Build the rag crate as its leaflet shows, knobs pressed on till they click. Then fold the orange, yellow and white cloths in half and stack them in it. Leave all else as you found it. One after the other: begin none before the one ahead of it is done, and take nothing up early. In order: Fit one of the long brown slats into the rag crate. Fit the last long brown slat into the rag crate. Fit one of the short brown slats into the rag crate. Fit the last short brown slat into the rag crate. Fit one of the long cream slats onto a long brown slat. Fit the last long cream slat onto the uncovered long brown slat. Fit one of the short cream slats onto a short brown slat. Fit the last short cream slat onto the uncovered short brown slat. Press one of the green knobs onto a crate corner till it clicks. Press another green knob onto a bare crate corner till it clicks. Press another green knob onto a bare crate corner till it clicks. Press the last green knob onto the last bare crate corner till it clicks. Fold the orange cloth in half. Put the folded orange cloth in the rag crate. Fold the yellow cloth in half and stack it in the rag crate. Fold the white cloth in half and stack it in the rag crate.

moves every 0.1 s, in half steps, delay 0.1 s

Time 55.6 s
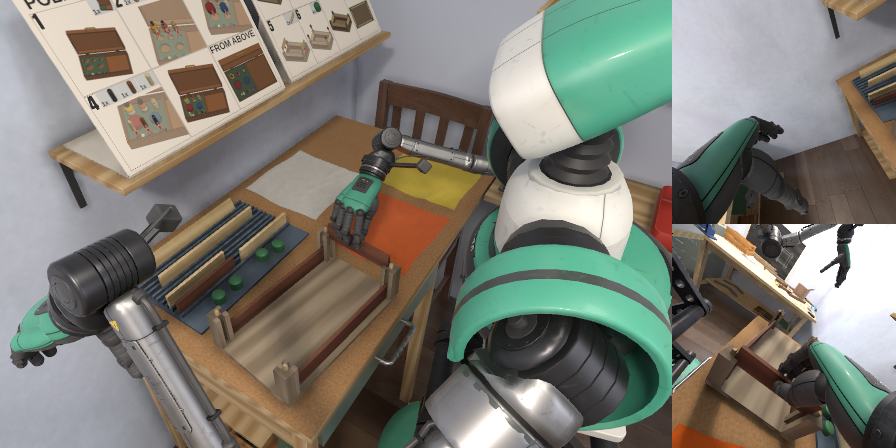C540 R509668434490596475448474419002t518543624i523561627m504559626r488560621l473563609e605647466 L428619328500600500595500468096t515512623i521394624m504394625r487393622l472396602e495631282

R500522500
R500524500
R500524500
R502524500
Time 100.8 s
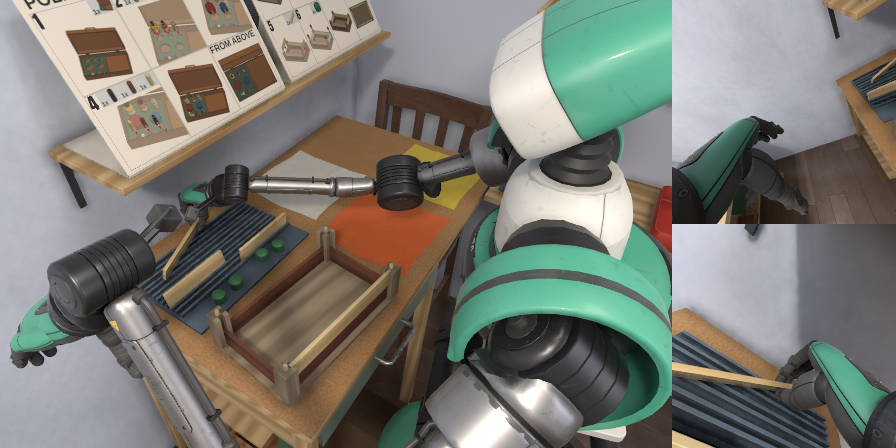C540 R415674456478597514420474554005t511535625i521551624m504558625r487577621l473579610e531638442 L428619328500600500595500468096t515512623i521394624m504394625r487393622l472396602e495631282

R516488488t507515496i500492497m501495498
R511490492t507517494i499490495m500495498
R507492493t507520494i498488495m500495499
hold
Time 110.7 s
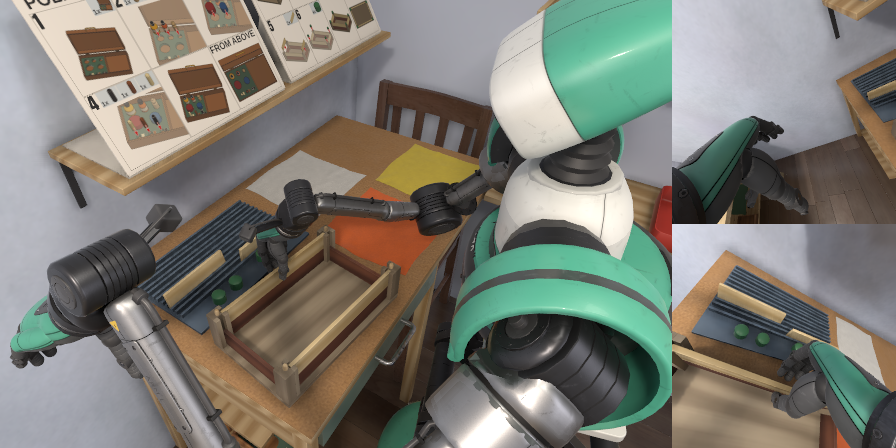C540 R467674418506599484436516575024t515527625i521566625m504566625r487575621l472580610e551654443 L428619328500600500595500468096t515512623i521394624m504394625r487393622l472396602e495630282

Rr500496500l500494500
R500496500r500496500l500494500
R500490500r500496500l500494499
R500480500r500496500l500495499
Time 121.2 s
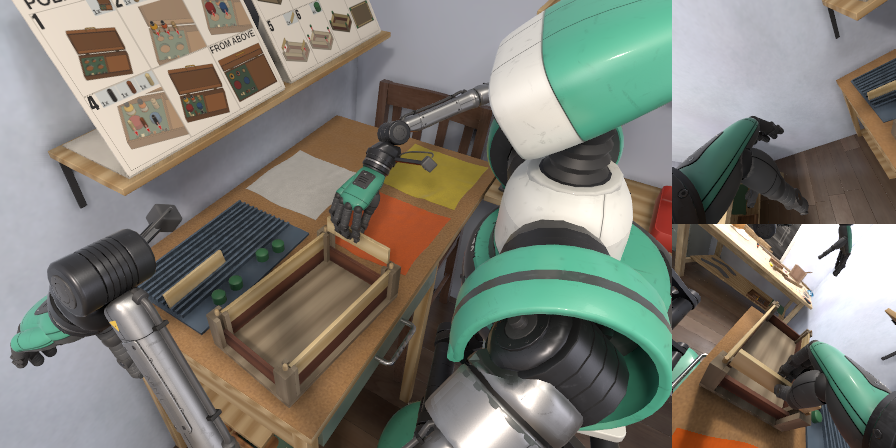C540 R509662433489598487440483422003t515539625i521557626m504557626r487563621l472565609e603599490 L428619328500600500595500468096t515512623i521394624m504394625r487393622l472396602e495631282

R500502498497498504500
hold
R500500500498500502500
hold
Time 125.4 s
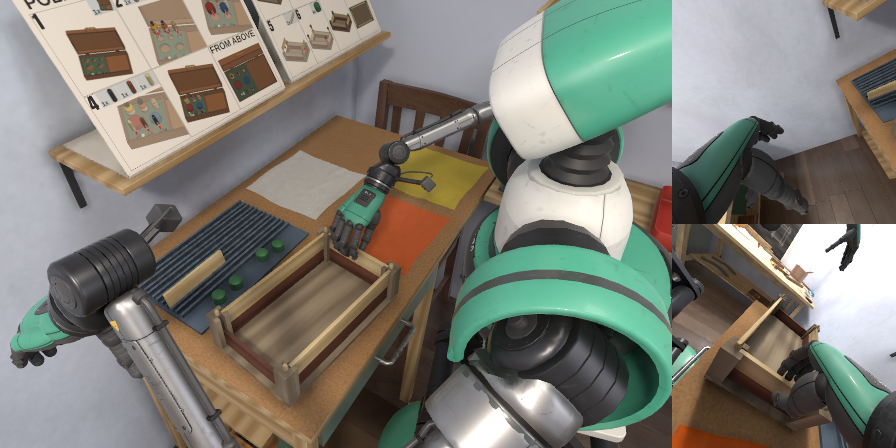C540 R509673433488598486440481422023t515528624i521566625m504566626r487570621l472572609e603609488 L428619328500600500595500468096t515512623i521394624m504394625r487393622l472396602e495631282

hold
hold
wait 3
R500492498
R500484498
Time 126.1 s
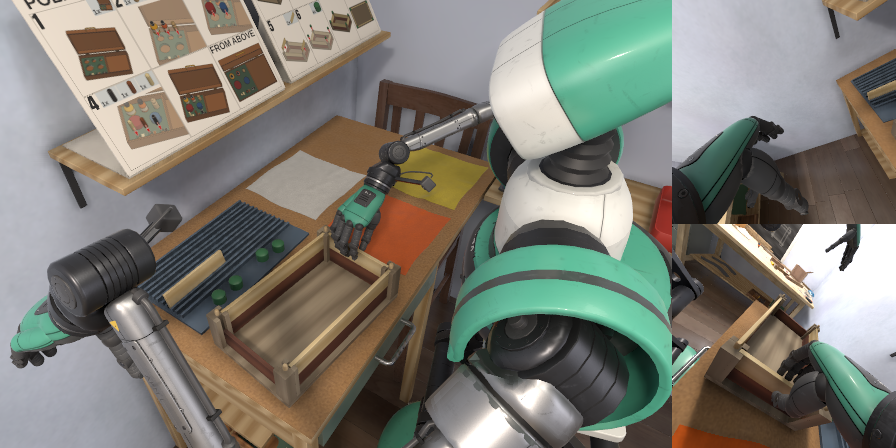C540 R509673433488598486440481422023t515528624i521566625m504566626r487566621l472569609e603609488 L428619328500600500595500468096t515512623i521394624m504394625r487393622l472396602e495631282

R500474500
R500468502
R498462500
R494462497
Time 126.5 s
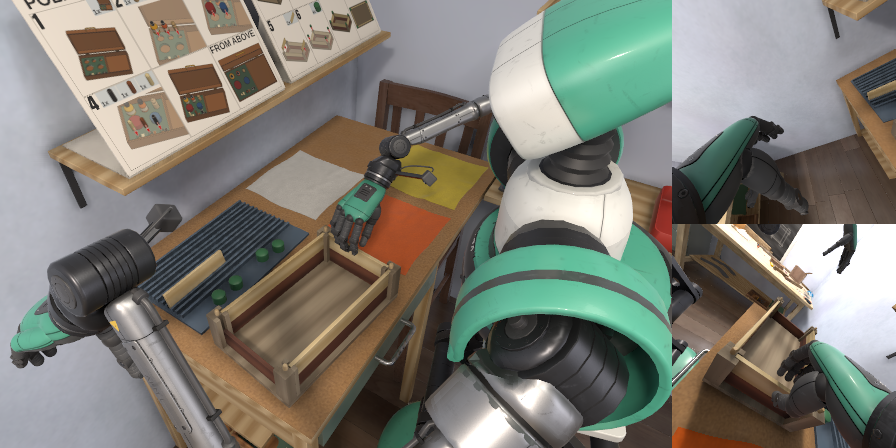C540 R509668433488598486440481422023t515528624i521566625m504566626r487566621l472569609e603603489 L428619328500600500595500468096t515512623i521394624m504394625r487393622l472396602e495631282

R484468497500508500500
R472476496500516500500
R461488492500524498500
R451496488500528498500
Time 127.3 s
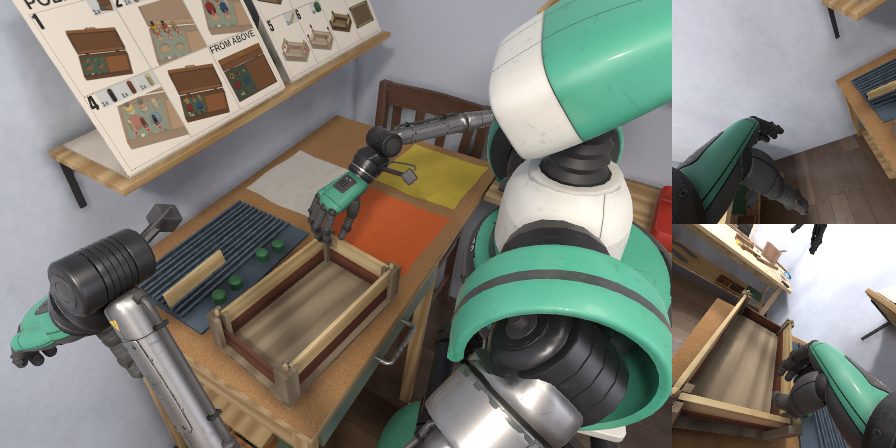C540 R494662430485598489420482443023t515528624i521566625m504566626r487566621l472569609e594625485 L428619328500600500595500468096t515512623i521394624m504394625r487393622l472396602e495631282

R433500487500538500500
R433500487502538500500
R433500485502538500500
R433500485502538502500
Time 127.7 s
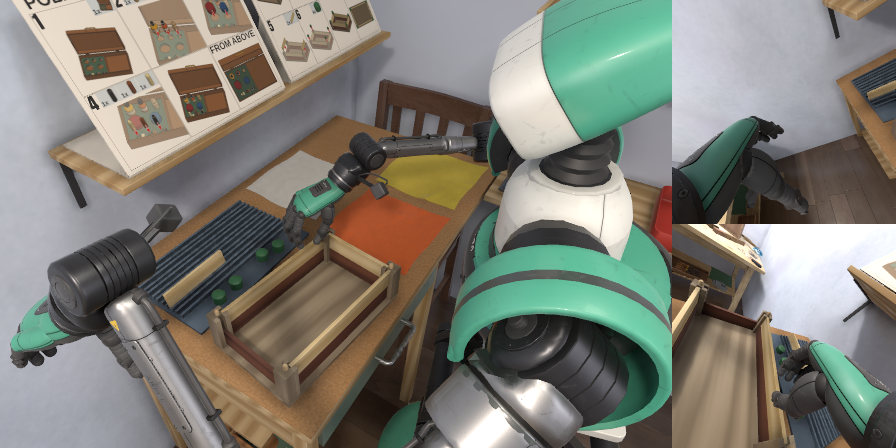C540 R480662427483598494408482466023t515528624i521566625m504566626r487566621l472569609e581638477 L428619328500600500595500468096t515512623i521394624m504394625r487393622l472396602e495631282

R433502485500538502500
R433502487502538500500
R433502487502538500500
R433502487502538500500
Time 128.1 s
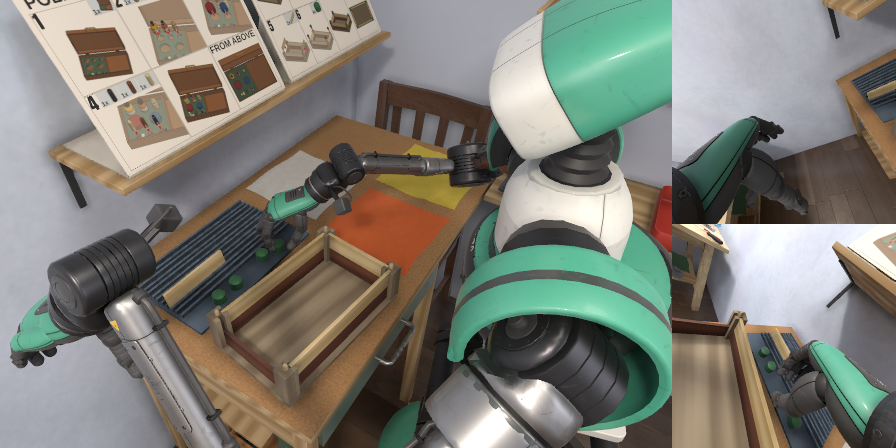C540 R466662424482598498402482492023t515528624i521566625m504566626r487566621l472569609e567646467 L428619328500600500595500468096t515512623i521394624m504394625r487393622l472396602e495631282

R431502487500536500500
R431504487500536500500
R429510491502536500500
R424516496502536498500
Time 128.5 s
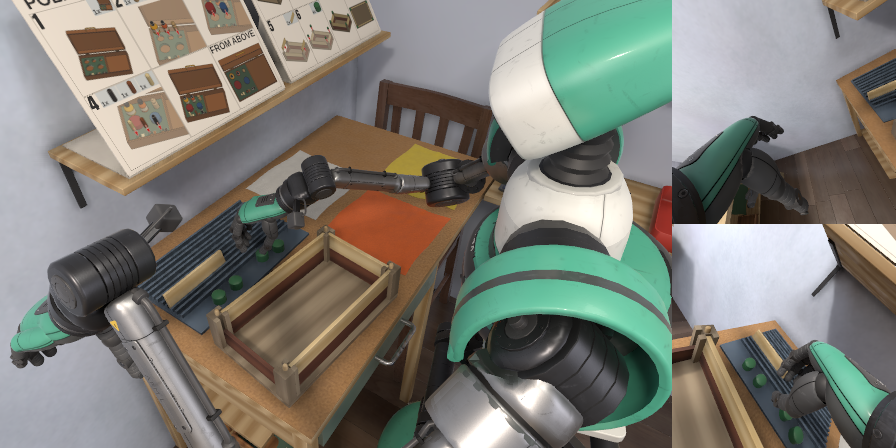C540 R452662422482598502403482518023t515528624i521566625m504566626r487566621l472569609e553649455 L428619328500600500595500468096t515512623i521394624m504394625r487393622l472396602e495631282

R417522501502534498500e432484445
R414528507502530500500e436478447
R415534511502528502500e439474448
R421536512500526500500
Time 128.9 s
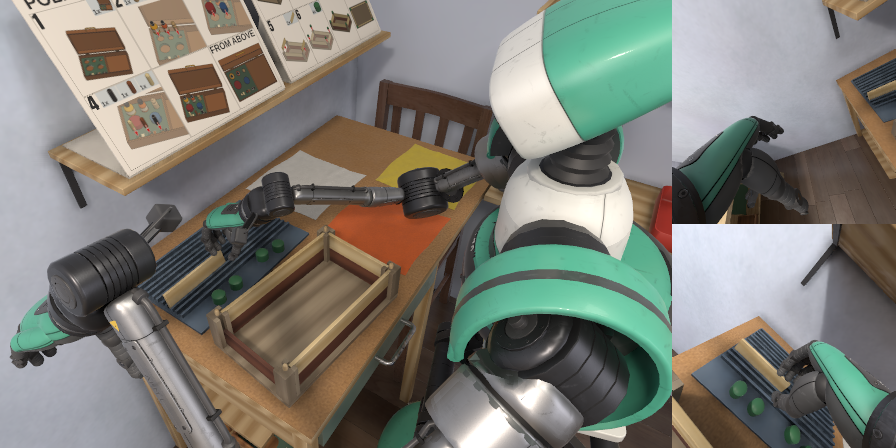C540 R435667422484598507410483539023t515528624i521566625m504566626r487566621l472569609e539645443 L428619328500600500595500468096t515512623i521394624m504394625r487393622l472396602e495631282

R429534511500522500500
R442534509502520502500
R463540506502512502500
R483546503
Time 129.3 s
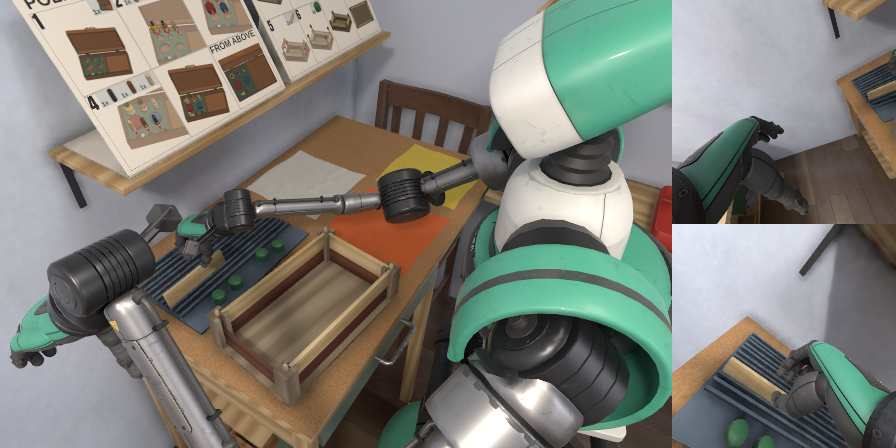C540 R421673424485598509417482553023t515528624i521566625m504566626r487566621l472569609e530639434 L428619328500600500595500468096t515512623i521394624m504394625r487393622l472396602e495630282

R495548505
R502544502500500500500
R504532501
R507522497
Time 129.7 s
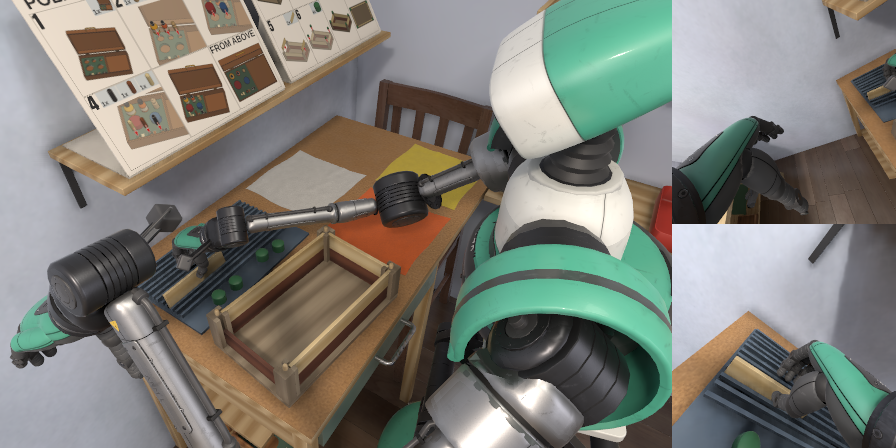C540 R420682424485598509417482553023t515528624i521566625m504566626r487566621l472569609e530640432 L428619328500600500595500468096t515512623i521394624m504394625r487393622l472396602e495631282

R507512497
R507508497
hold
hold
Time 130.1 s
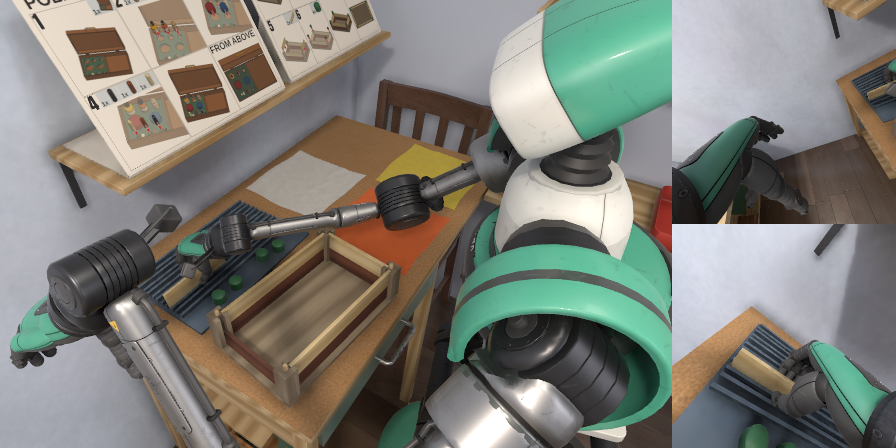C540 R421685424485598509417482553023t515528624i521566625m504566626r487566621l472569609e531641432 L428619328500600500595500468096t515512623i521394624m504394625r487393622l472396602e495631282

hold
Rt502513499i500494500m500493500
hold
Ri500494500m500492499
Rt500504500i500494500
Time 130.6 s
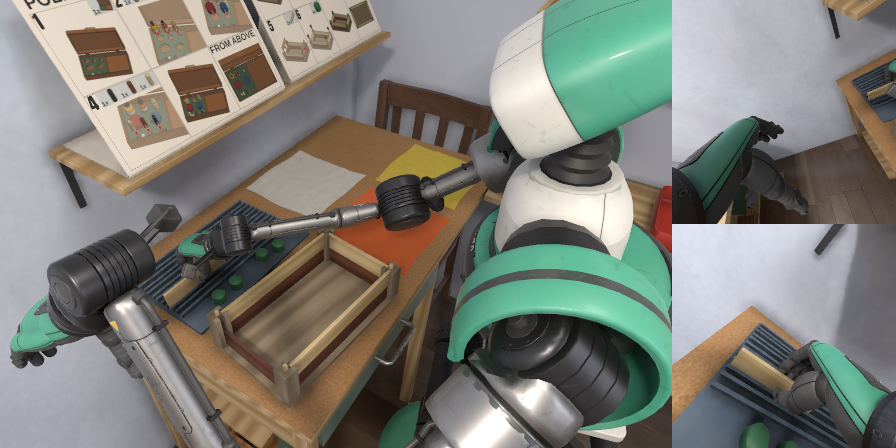C540 R421685424485598509417482553008t516538624i521561626m504561626r487566621l472569609e531641432 L428619328500600500595500468096t515512623i521394624m504394625r487393622l472396602e495631282

Rt500504500i500494500m501495499
Rt500508499i500494500m501493499
Rt500511497i499493499m501492498
Rt500514495i499491497m501492497
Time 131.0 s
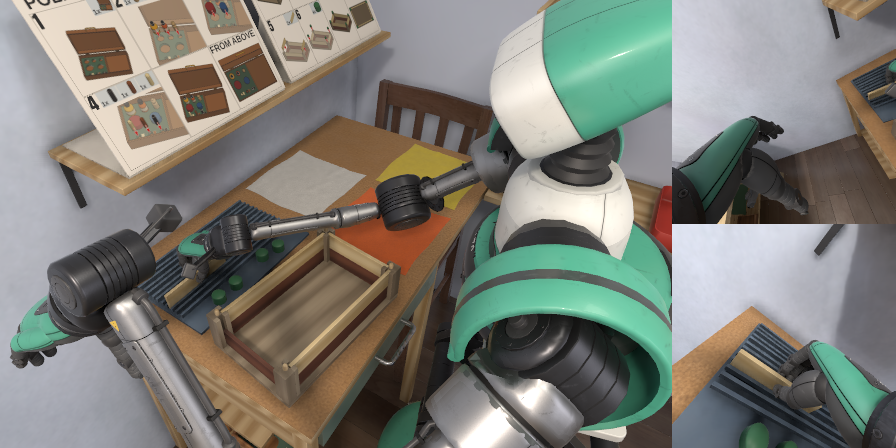C540 R421684424485598509417482553005t516538625i522558627m504558626r487566621l472569609e531641432 L428619328500600500595500468096t515512623i521394624m504394625r487393622l472396602e495630282

Rt498511496i499490497m500492496
Rt498510496m500493496
hold
hold
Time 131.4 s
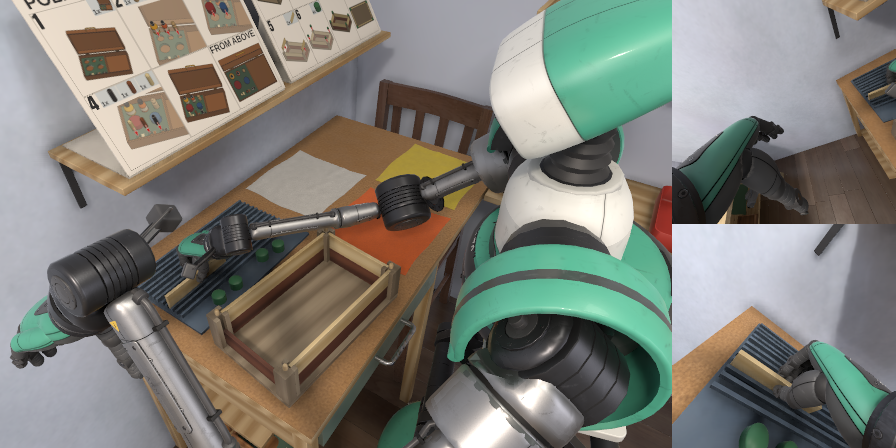C540 R421684424485598509417482553004t515537625i521556626m504556625r487566621l472569609e531641432 L428619328500600500595500468096t515512623i521394624m504394625r487393622l472396602e495631282

R500498500
R500494500
R500486500
R500480500
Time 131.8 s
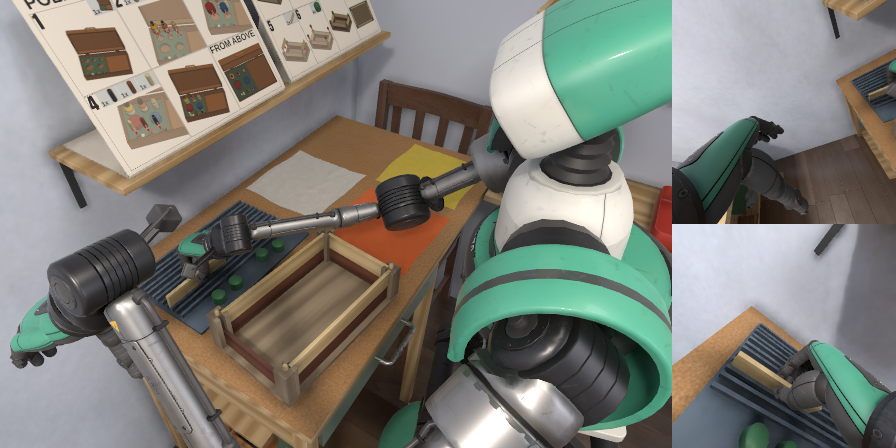C540 R421684424485598509417482553004t515537625i521555626m504555625r487566621l472569609e531641432 L428619328500600500595500468096t515512623i521394624m504394625r487393622l472396602e495631282

R500474500
R500470500
R500468500
R500468500
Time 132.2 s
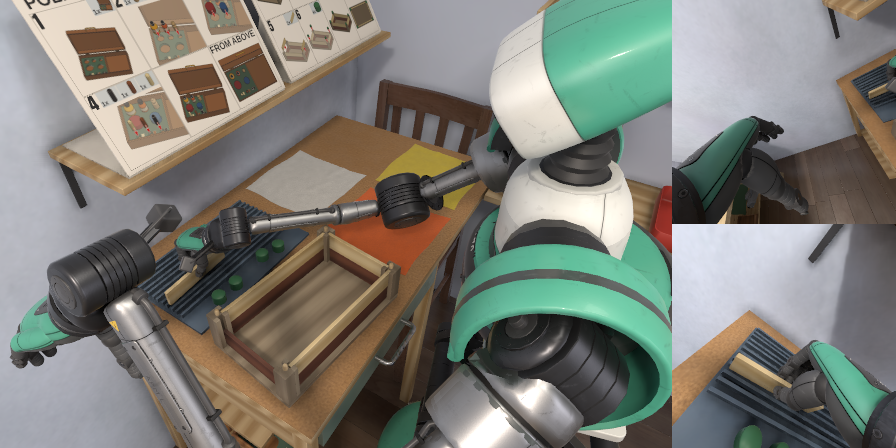C540 R421679424485598509417482553004t515537625i521555626m504555625r487566621l472569609e531640433 L428619328500600500595500468096t515512623i521394624m504394625r487393622l472396602e495630282

R500472500
R500476500
R500482498
R500486500
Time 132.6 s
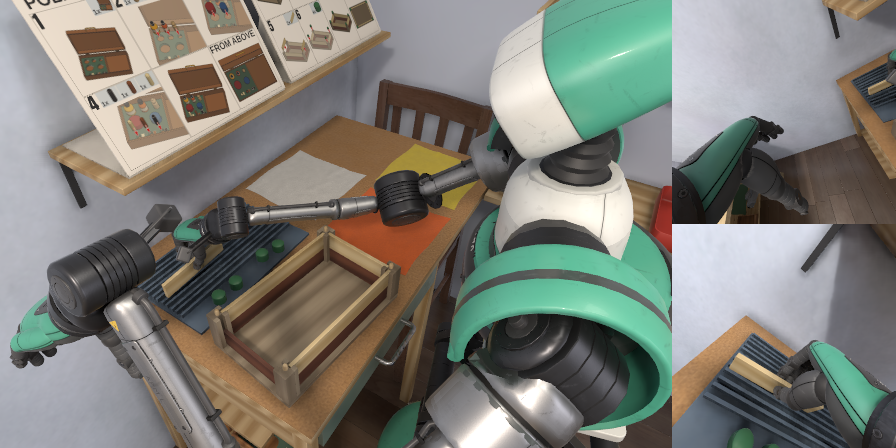C540 R421673424485598509417482553004t515537625i521555626m504555625r487566621l472569609e530639433 L428619328500600500595500468096t515512623i521394624m504394625r487393622l472396602e495630282

R500492500
hold
hold
R503496496
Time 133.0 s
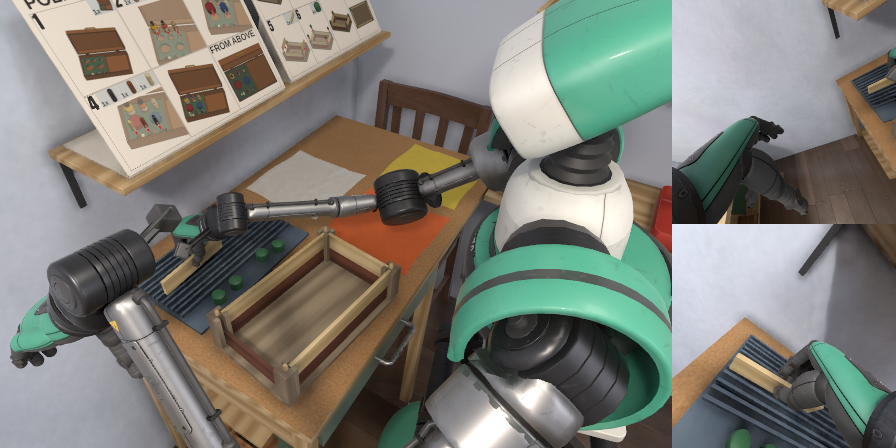C540 R421672424485598509417482553004t515537625i521555626m504555625r487566621l472569609e530639434 L428619328500600500595500468096t515512623i521394624m504394625r487393622l472396602e495631282

R507490493498498500500
R512484490498494500500
R514478486496490497500e506502515
R518472479496488497500e507502517
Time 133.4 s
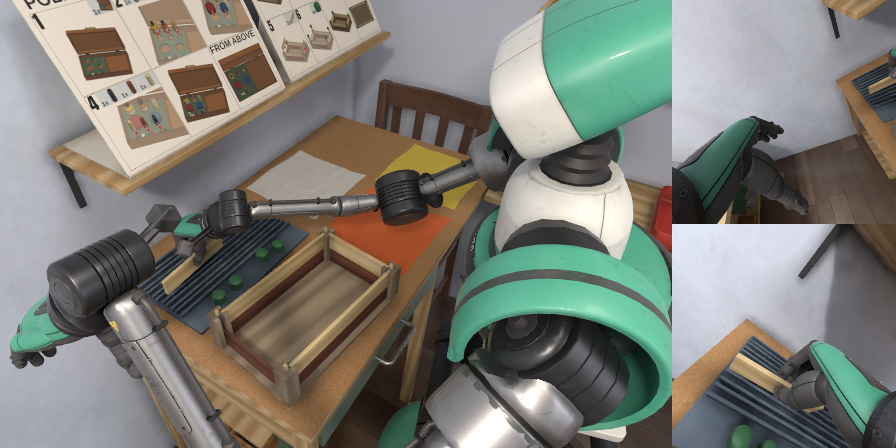C540 R423669422485599507415484550004t515537625i521555626m504555625r487566621l472569609e531640435 L428619328500600500595500468096t515512623i521394624m504394625r487393622l472396602e495631282

R522466475494486497500
R527462470494482497500
R530456466493478495500
R532456463493476495500e507498519
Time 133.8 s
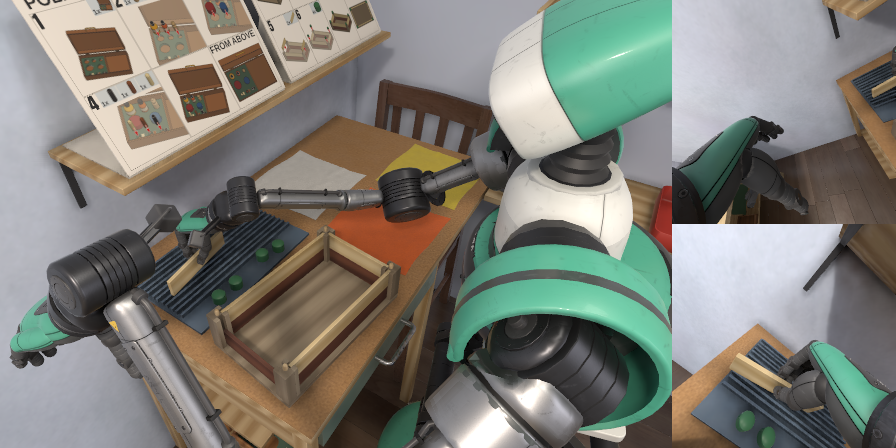C540 R428662416487599502409487540004t515537625i521555626m504555625r487566621l472569609e533641438 L428619328500600500595500468096t515512623i521394624m504394625r487393622l472396602e495631282

R533460461494472497500e505490531
R533474461496470497500e509492532
R531486460498466498500e510500524
R531496460498464498500e512500524
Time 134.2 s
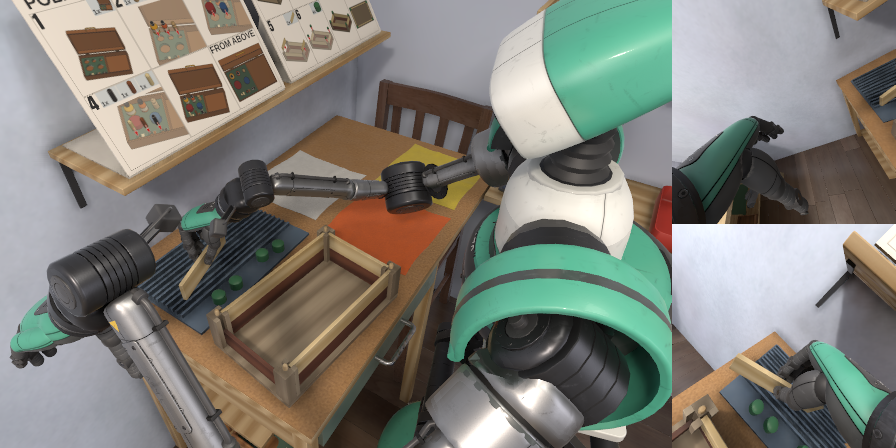C540 R435656407488599497403489521004t515537625i521555626m504555625r487566621l472569609e534640444 L428619328500600500595500468096t515512623i521394624m504394625r487393622l472396602e495630282

R528500462498464500500e512500524
R528498462498466500500
R528500462500466500500
R528500462500464500500
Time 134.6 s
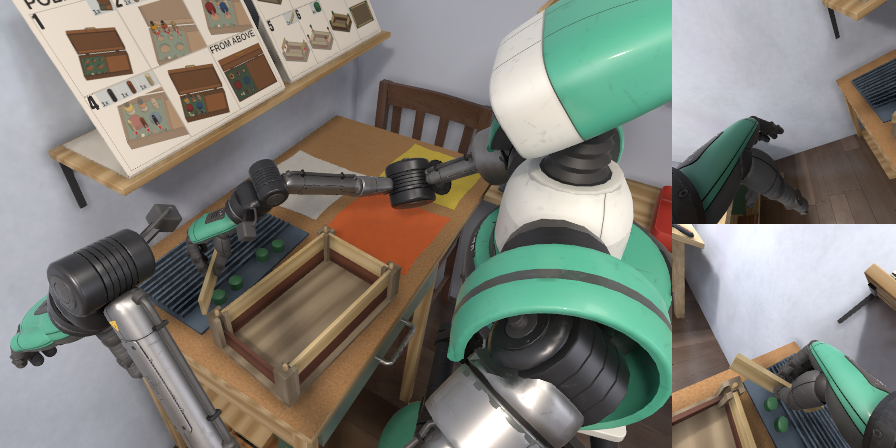C540 R440656399490599494401489496004t515537625i521555626m504555625r487566621l472569609e537640447 L428619328500600500595500468096t515512623i521394624m504394625r487393622l472396602e495630282

R528500462500464500500
R529500460498464500500
R529498460498466500500
R528500462498466500500
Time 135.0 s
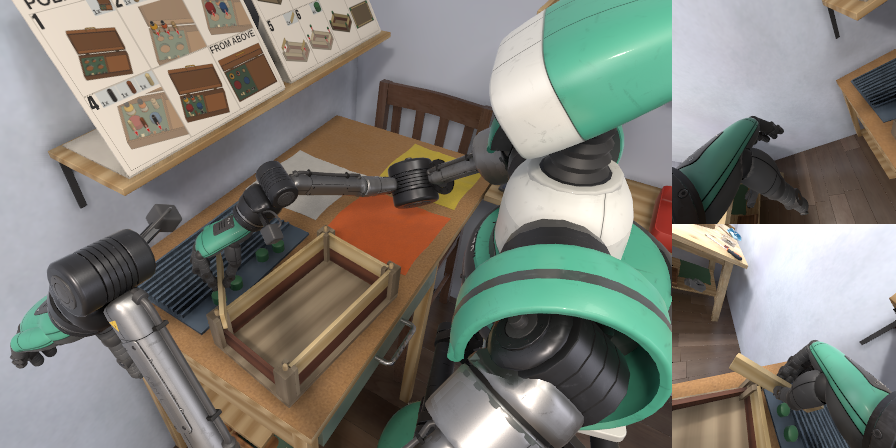C540 R446656391491599492405489471004t515537625i521555626m504555625r487566621l472569609e538641449 L428619328500600500595500468096t515512623i521394624m504394625r487393622l472396602e495630282

R528500462500464498500
R528500462500464500500
R526498462500466500500
R526500464498468500500
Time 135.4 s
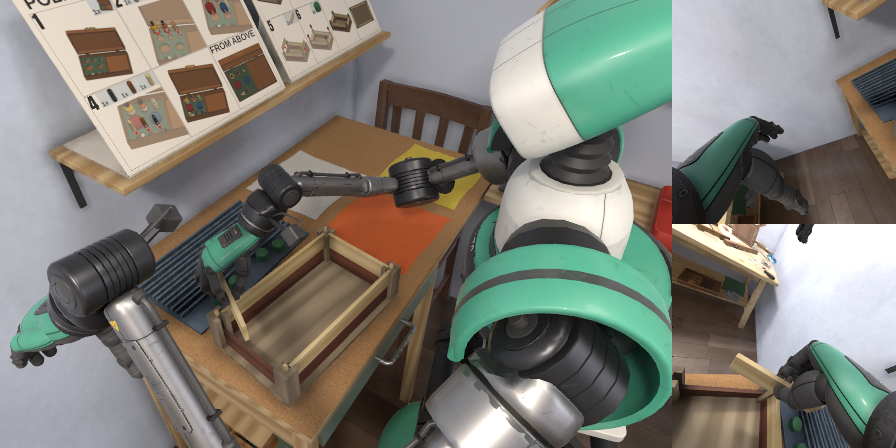C540 R452656383494599490415490449004t515537625i521555626m504555625r487566621l472569609e538641449 L428619328500600500595500468096t515512623i521394624m504394625r487393622l472396602e495630282

R525500468498470500500
R523500471500472500500
R521502473500474500500
R516508476500478498500
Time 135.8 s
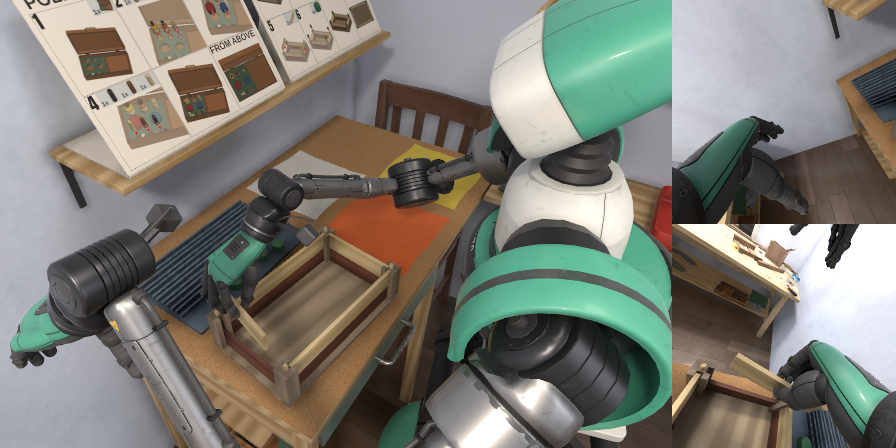C540 R457657377496599489427490433004t515537625i521555626m504555625r487566621l472569609e538641448 L428619328500600500595500468096t515512623i521394624m504394625r487393622l472396602e495630282

R515514480500482498500
R513516484500486500500
R510518487498490500500
R506514491498494500500
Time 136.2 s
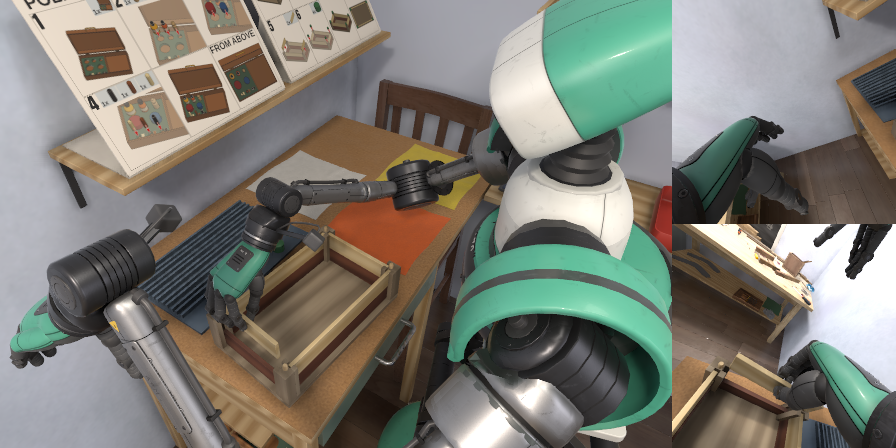C540 R459660373497599489434490425004t515537625i521555626m504555625r487566621l472569609e538642447 L428619328500600500595500468096t515512623i521394624m504394625r487393622l472396602e495630282

R503510494500496500500
hold
hold
R502498500
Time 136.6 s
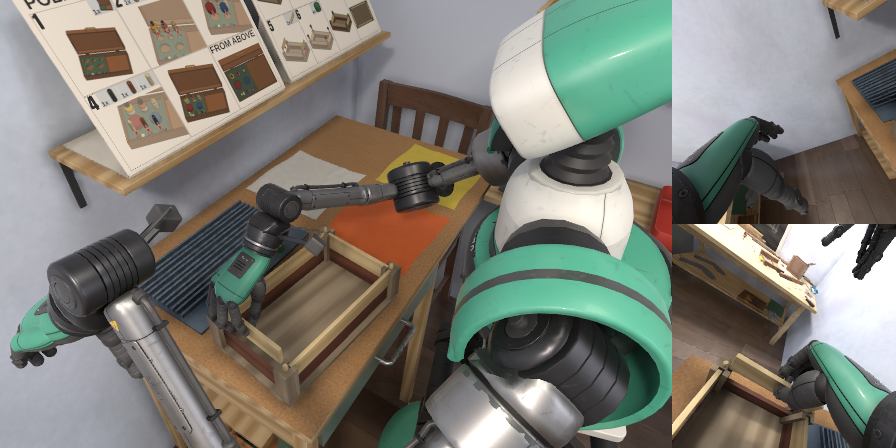C540 R460661373498599489436490424004t515537625i521555626m504555625r487566621l472569609e538642446 L428619328500600500595500468096t515512623i521394624m504394625r487393622l472396602e495630282

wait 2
R500500500
R500502498502500500500
hold
R502502498502500500500
hold
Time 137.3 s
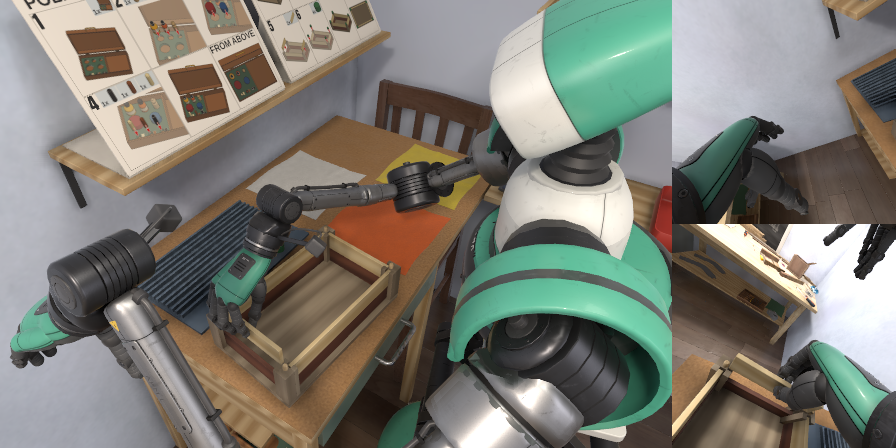C540 R460662372498599490436491424004t515537625i521555626m504555625r487566621l472569609e538642446 L428619328500600500595500468096t515512623i521394624m504394625r487393622l472396602e495630282

hold
hold
R498502500
R498506502500502500500
R500508500
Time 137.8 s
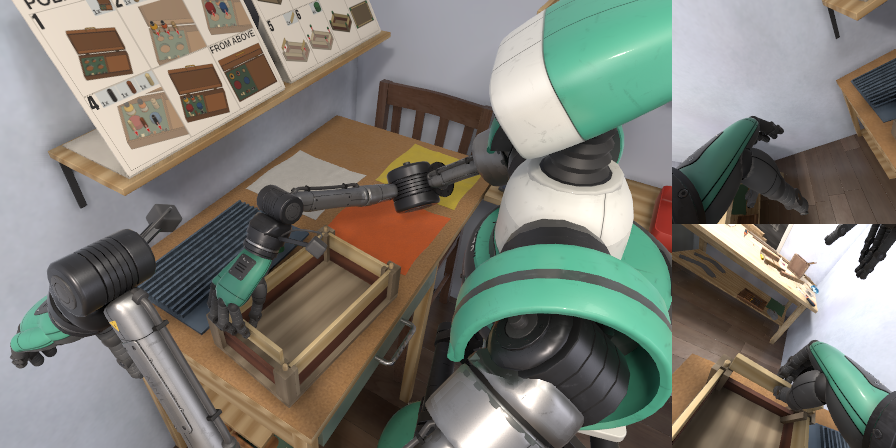C540 R460662372498599490436491424004t515537625i521555626m504555625r487566621l472569609e538642446 L428619328500600500595500468096t515512623i521394624m504394625r487393622l472396602e495630282

R500508500
R500508500
R500510500
R502512500
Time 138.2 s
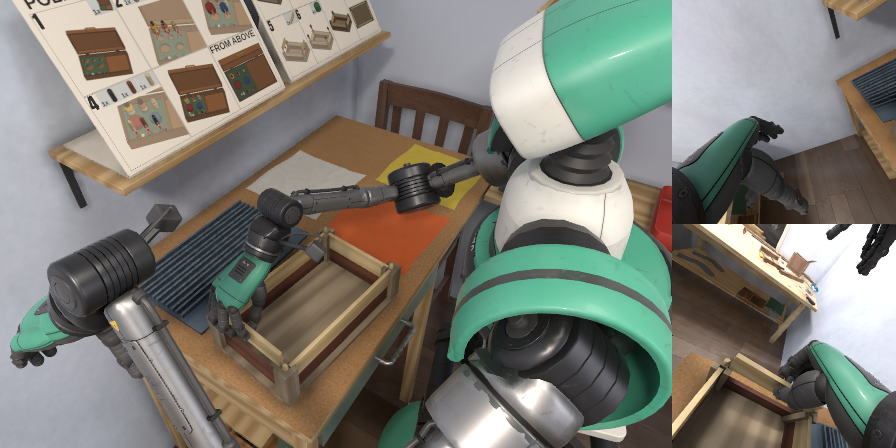C540 R460664372498599490435491424004t515537625i521555626m504555625r487566621l472569609e539643446 L428619328500600500595500468096t515512623i521394624m504394625r487393622l472396602e495630282

R502514500
R500516500
R500516500
R502516500
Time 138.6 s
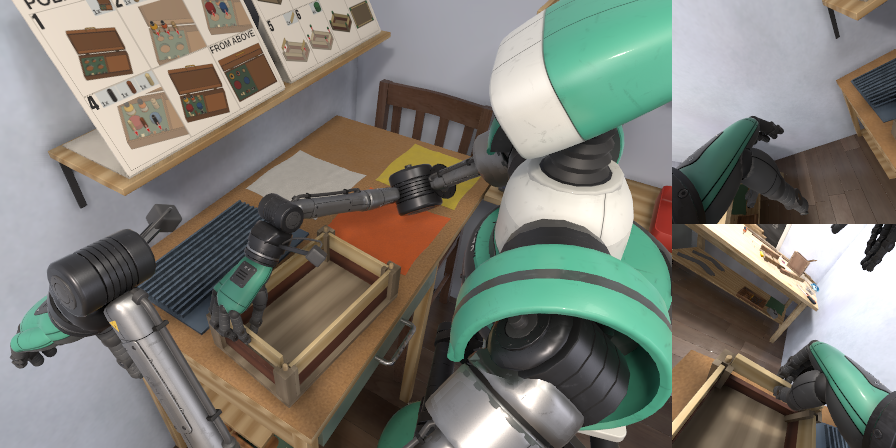C540 R460667372497599490435491424004t515536625i521555626m504555625r487566621l472569609e540644446 L428619328500600500595500468096t515512623i521394624m504394625r487393622l472396602e495630282

R502518500
R500516500
R500514500
R500510500
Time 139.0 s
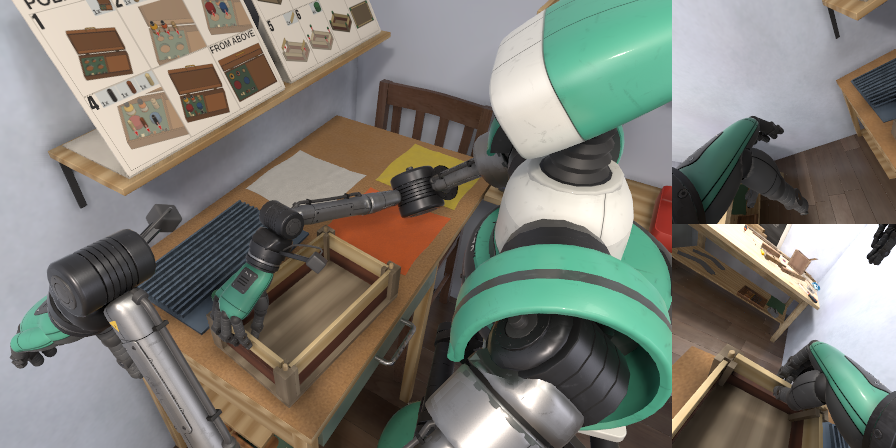C540 R460671372498599490435491424004t515536625i521555626m504555625r487566621l472569609e540645446 L428619328500600500595500468096t515512623i521394624m504394625r487393622l472396602e495630282

R500510500
R500508500
R502508500
hold
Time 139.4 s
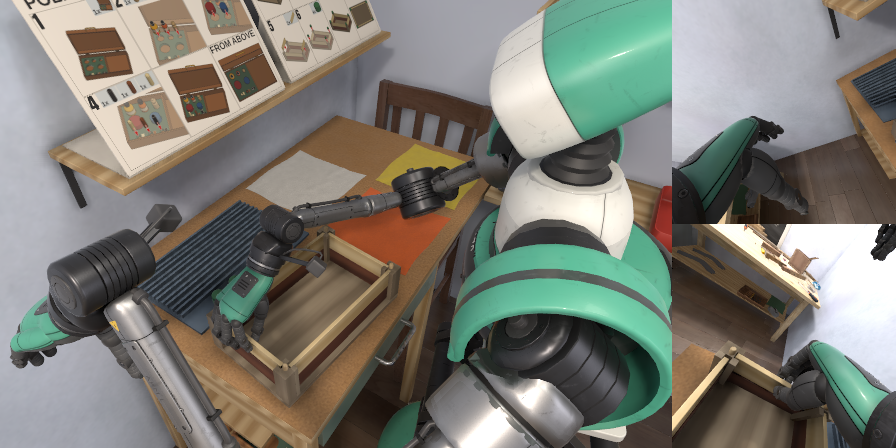C540 R460673372498599490435491424004t515536625i521555626m504555625r487566621l472569609e541646446 L428619328500600500595500468096t515512623i521394624m504394625r487393622l472396602e495630282

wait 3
Rt499504499i500495498m500501500
Rt500501499i500498499
Rt500499500i500501500r500501500l500501500
Rt500499500i500501500r500502500l500502500
Rt500499500i500502500m500501500r500503500l500503500
Rt500498500i500502500m500502500r500503500l500503500
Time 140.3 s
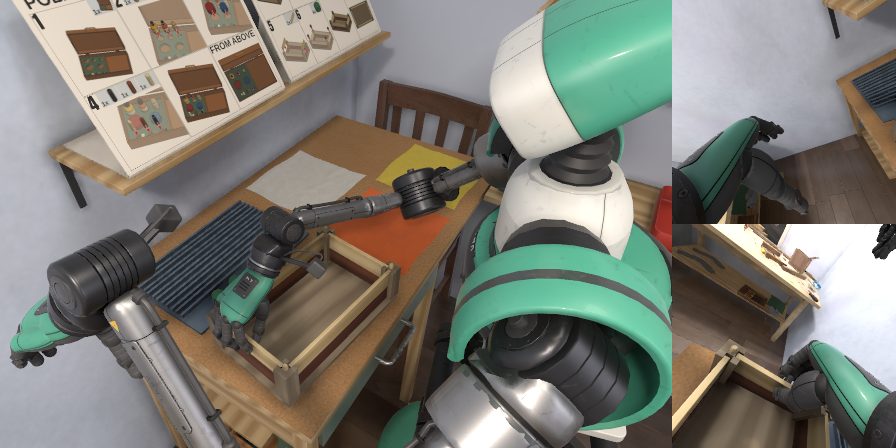C540 R460673372498599490435491424008t515534625i521557626m504557625r487568621l472571609e541646446 L428619328500600500595500468096t515512623i521394624m504394625r487393622l472396602e495630282

Rt500495500i500507500m500506500r500505500l500506500
Rt500493499i500510499m500509500r500508500l500508500
Ri500508499m500506500r500505500l500505500
Ri500504499m500503500r500501500l500501500
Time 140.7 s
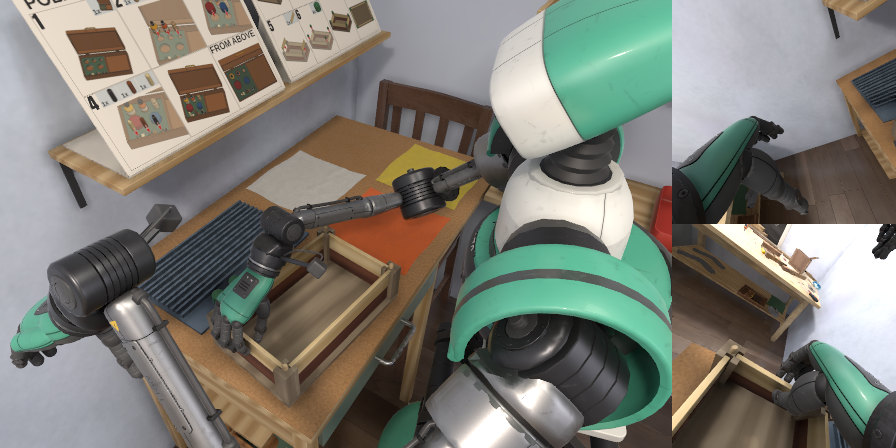C540 R460673373498599490435491424022t515528624i521565625m504565625r487576622l472578609e541646446 L428619328500600500595500468096t515512623i521394624m504394625r487393622l472396602e495630282

R500498500t500499500r500498500l500497500
R500492500r500496500l500496500
R500484500r500496500l500496500
R500474500r500495500l500496500
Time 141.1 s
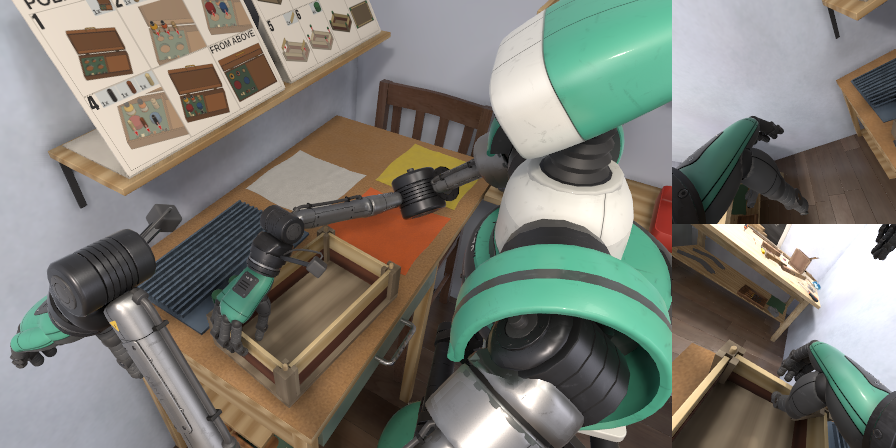C540 R460672373497599490435491424024t515527624i521566625m504565625r487572622l472574609e541645446 L428619328500600500595500468096t515512623i521394624m504394625r487393622l472396602e495630282

R500466500r500496500l500495500
R500456500r500496500l501495500
R498450502
R492450513502502498500
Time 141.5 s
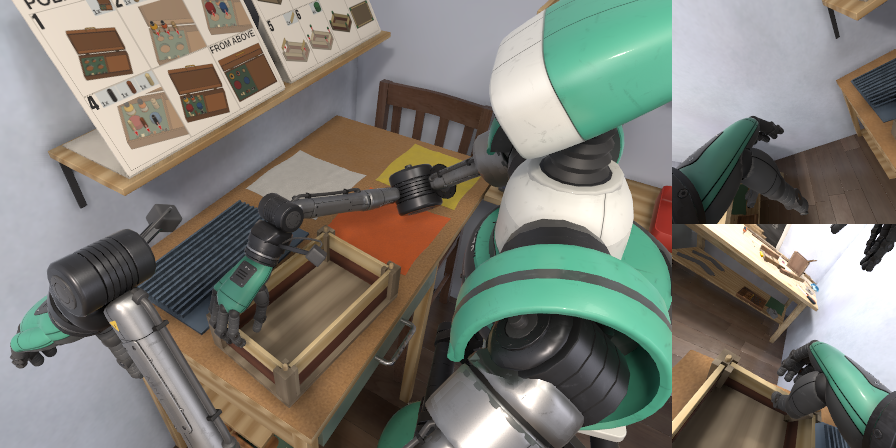C540 R460664373497599490435491424024t515527624i521566625m504565625r487567622l473569609e538643446 L428619328500600500595500468096t515512623i521394624m504394625r487393622l472396602e495630282

R484456526502506498500
R470472546504512499500
R459488564506516499500
R454496574507518497500
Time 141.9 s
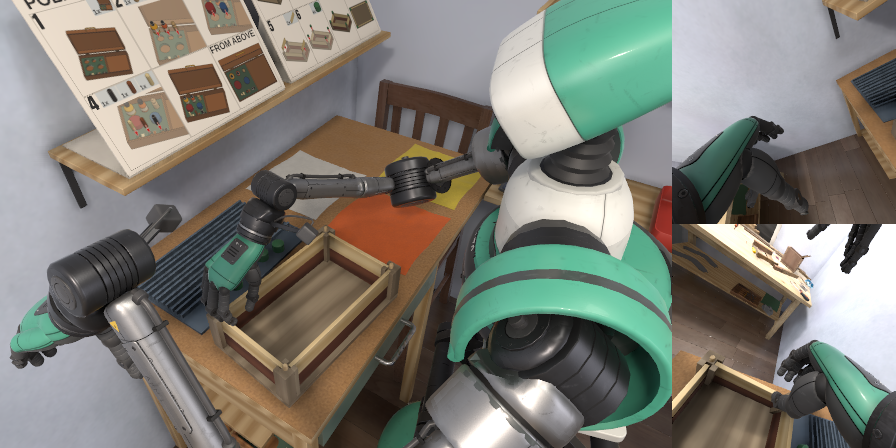C540 R454658381498600493430494429024t515527624i521566625m504565625r487567622l473568609e536639448 L428619328500600500595500468096t515512623i521394624m504394625r487393622l472396602e495630282

R452498575507518497500
R452500575506520499500
R453500576506520499500
R456510572506518499500
